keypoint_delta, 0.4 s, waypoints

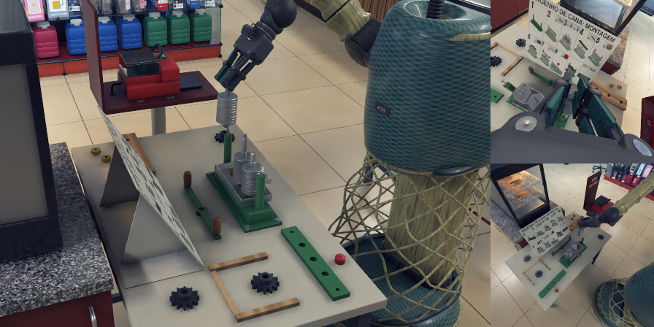R -23 640 1492, -59 68 -43, -60 -1 80, 13. Base. Camera 969, 2 51 86, 100 -4 0

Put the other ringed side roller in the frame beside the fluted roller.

R524559486494501509509501488 B500500500
